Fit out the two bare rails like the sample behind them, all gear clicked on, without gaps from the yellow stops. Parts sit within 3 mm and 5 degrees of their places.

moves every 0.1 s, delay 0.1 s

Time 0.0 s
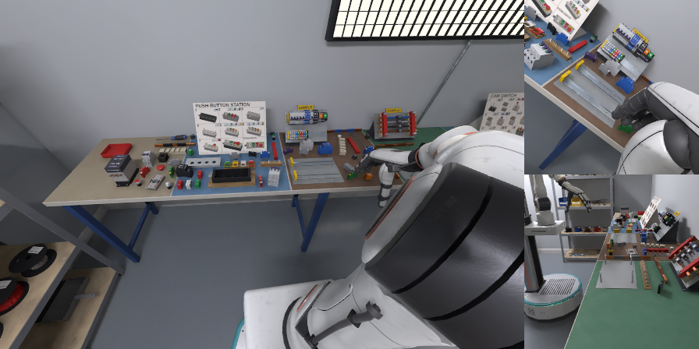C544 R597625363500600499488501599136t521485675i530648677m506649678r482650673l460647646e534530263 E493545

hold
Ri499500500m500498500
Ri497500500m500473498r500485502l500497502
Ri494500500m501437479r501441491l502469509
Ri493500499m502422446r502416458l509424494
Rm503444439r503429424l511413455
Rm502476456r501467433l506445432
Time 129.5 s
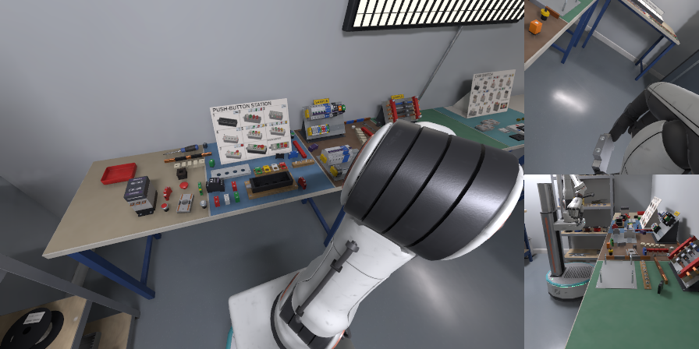C544 R628643355500600500600500508031t520531676i521603678m509564589r486560580l469559572e534531279 E481545

R499484500e501480501
R499489500e502484502
R500494500e501491501
hold
hold
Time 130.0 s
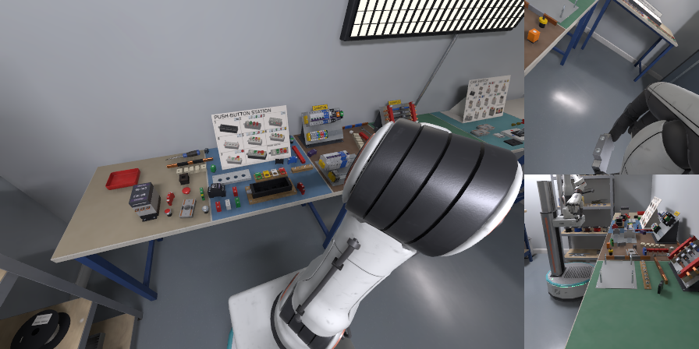C544 R628645355500600500600500508031t520531676i521603678m509564589r486560580l469559572e535531280 E481545

hold
hold
hold
R491499506504495500500
R482500514507490501500
R474501521510486502500
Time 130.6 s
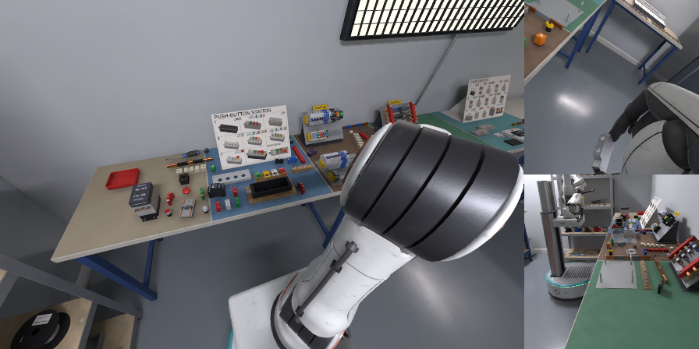C544 R626645357500600503599500513031t520531676i521603678m509564589r486560580l469559572e534531279 E481545

R471502525512483503500
R477502520510486503500
R484501514507490502500
R487501511506492502500
R488501510505493503500
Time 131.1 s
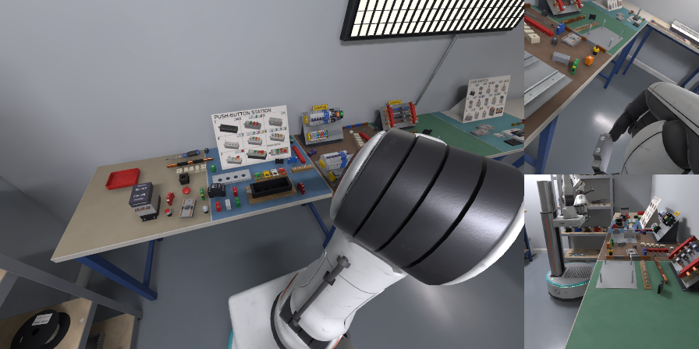C544 R614647368493598518593500537031t520531676i521603678m509564589r486560580l469559572e530530275 E481545

R488500511505493503500
R488500511506493503500
R488501511505493502500
R488501511505493502500
R488501510504493503500t502510499
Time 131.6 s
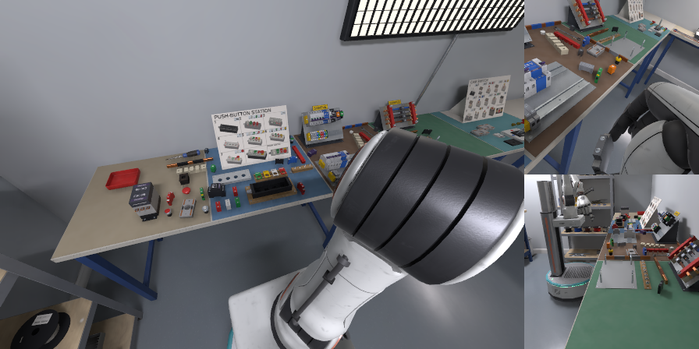C544 R607647375486596525587500549031t520531676i521603678m509564589r486560580l469559572e530530275 E481545

R489501510504493503500
R489500511505493503500
R489500510505494503500
R489500510504494503500
R489500510504493503500
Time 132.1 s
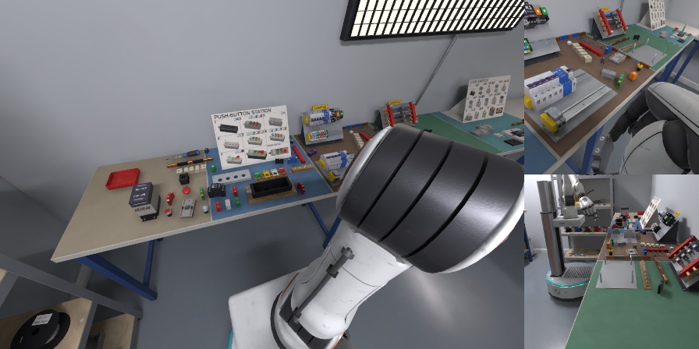C544 R601648380478593529581500559032t520530677i521603678m509564589r486560580l469559572e532531277 E481545

R484501515506490505500
R477502522508486507500
R473503528509483509500
R468504534510480511500
R465506537510478513500t500511498
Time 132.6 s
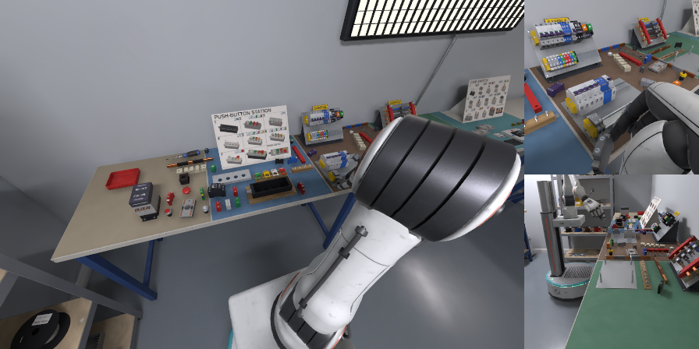C544 R589649392460586532563500577032t521530677i521603678m509564589r486560580l469559572e539532283 E481545

R465516537509478514500
R471527531507481513500
R480536520505487510500
R490538509503494505500
R496533502
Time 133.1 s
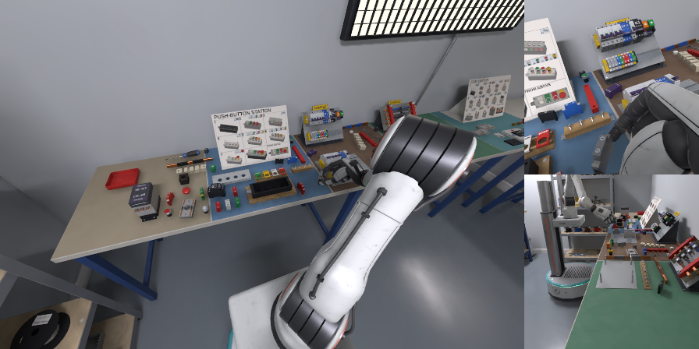C544 R573662407435572523534500594032t520530677i521603678m509564589r486560580l469559572e558543305 E481545

R498526499
R499513499
R499504499
hold
hold
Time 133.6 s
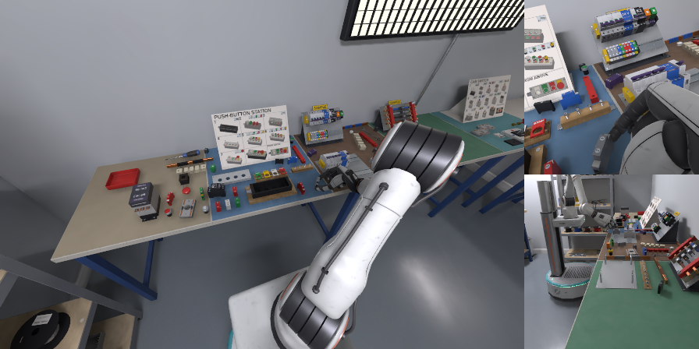C544 R572671408434571524534500594032t520530677i521603678m509564589r486560580l469559572e563549312 E481545

hold
hold
R499499499
R499498498
hold
R499499499
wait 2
R500504499
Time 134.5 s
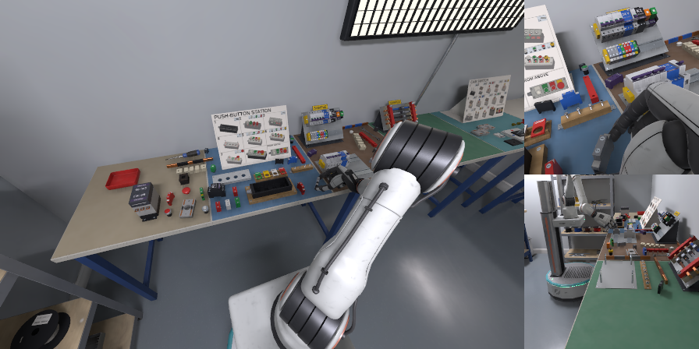C544 R572671408434571524534500594032t520530677i521603678m509564589r486560580l469559572e563549311 E481545

R500509499
R500511500
R500510500
hold
R500501499
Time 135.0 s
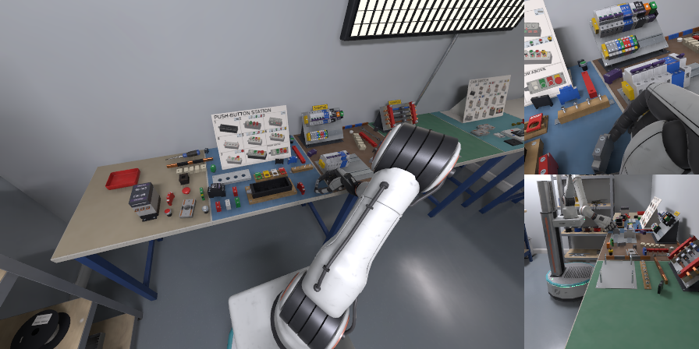C544 R572676408434571524534500594032t520531677i521603678m509564589r486560580l469559572e565551313 E481545

hold
hold
Rt500508499i501491499
Rt500503500i500497500
Rt500499500i500501500
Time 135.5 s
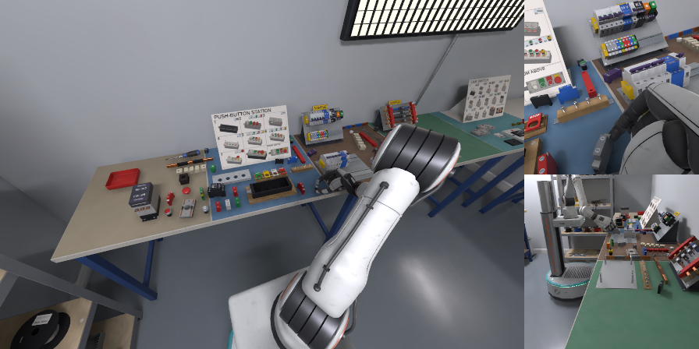C544 R572676408434571524534500594032t520530677i521603678m509564589r486560580l469559572e565551314 E481545

Rt500499500i500501500
Rt500498500i500502500
Rt500498500i500502500
Rt500494500i500506500m500499503r500499502l500499502
Rt501492500i500507500m500499508r500498506l500499504
Rm500499508r500498505l500498504
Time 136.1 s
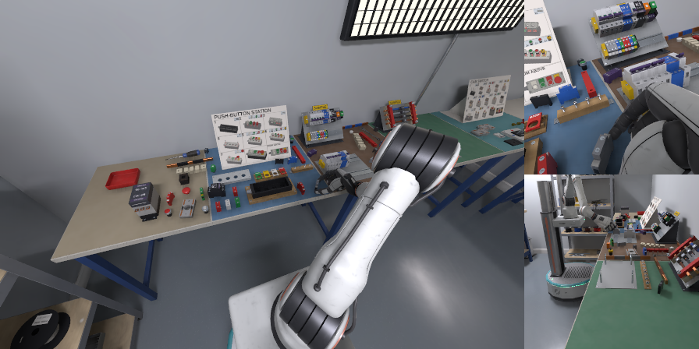C544 R572676408434571524534500594039t520525677i521609678m509563590r486560581l469559573e565551314 E481545

Rm500500509r500498510l501498508
Rm500500508r500499507l501498506
Rm500499507r500499506l500500504
Rr500500503l500500502
Rm500499502l501500502
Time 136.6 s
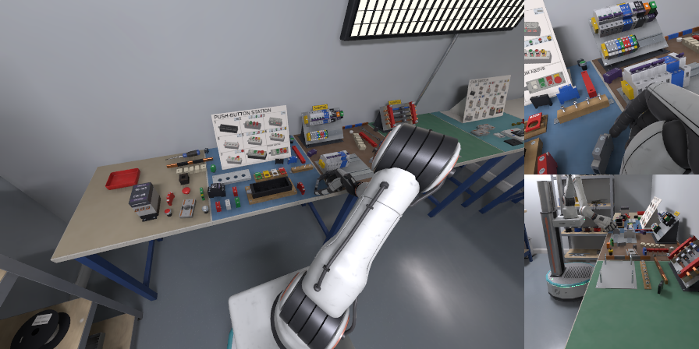C544 R572676408434571524534500594046t521520677i521612678m509562604r486557592l469557582e565551314 E481545

Rm500500501
hold
Rl500499501
R500497499
R507489497
R513478495
R507462496
R497451499500500499500
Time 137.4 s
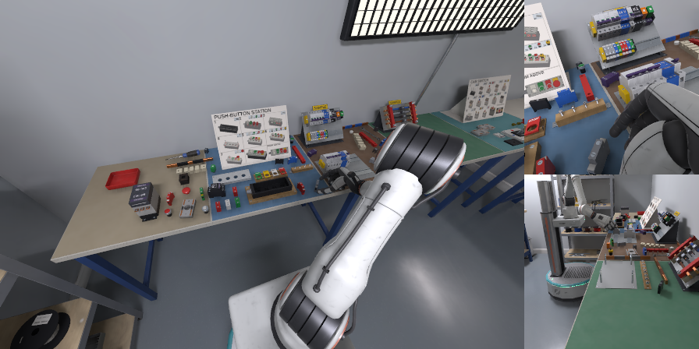C544 R575671407434571524534500594046t521520677i521612678m509562605r486557593l469555584e565550311 E481545

R488451502497500492500
R484460504493499484500
R485475503491499477500
R490489502490500473500
R494496502492500476500
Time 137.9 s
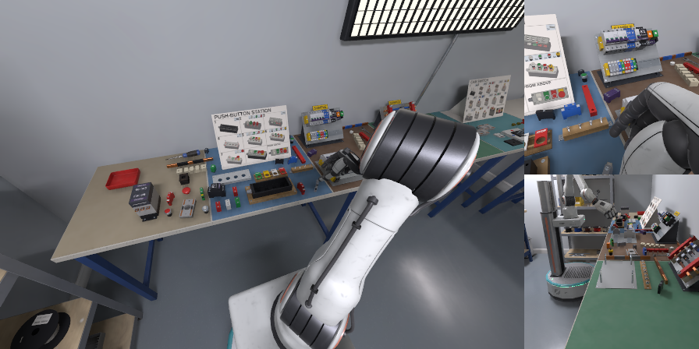C544 R572651408451585518534500594046t521520677i521612678m509562605r486557593l469555584e547537297 E481545

R496498501494499482500
R497499500494499485500
R496498501495500485500
R496498501496500487500
R496499501496500489500
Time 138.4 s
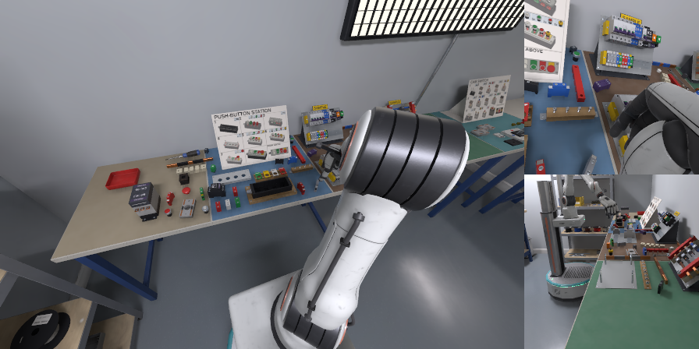C544 R572651408484599506534500594046t521520677i521612678m509562605r486557593l469555584e537533292 E481545

R497500500496500490500
R498500500497500492500
hold
hold
R500499499
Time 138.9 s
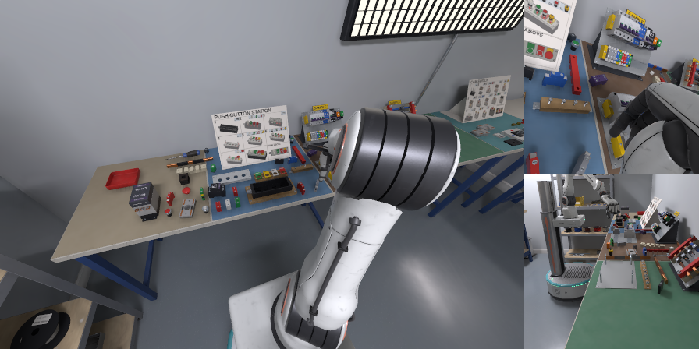C544 R571650408500600501534500594046t521520677i521612678m509562605r486557593l469555584e535533291 E481545

hold
R500500499500503499500t500502500i500499500
R499500499500508500500t501505500i501495500m500500499r500500499l501500499
R498500500500512500500t500503500i500498500m500500501r500500501l501500500
R499500500500513500500t500503500i500497500m500500501r499500500
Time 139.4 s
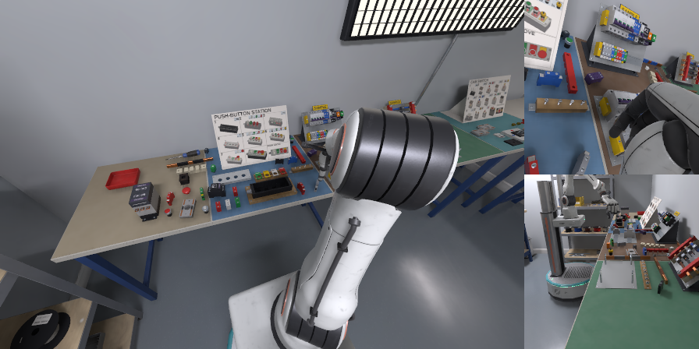C544 R571651408499600501542500591042t521523677i522610678m509562605r486557593l470555584e534533291 E481545

R499501500499515500500t500501500m500500501r500500501
R498501500499518500500t500503500i500496500m500500499r500500499
R499500500500519499500t500501500i500499500m500500499r501500500
R499500500500522499500m499500500r499500500
R498501500500527500500m500500501r500500501
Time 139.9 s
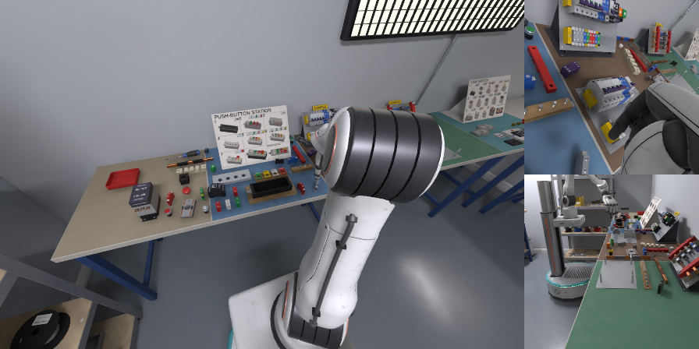C544 R571651408500600500569500573038t521525677i521607678m509562605r486557593l470555584e533533293 E481545

R497502501500531500500i500501500
R497502501499534500500
R497502500499533500500
R497502500499533500500
R497502500499533500500
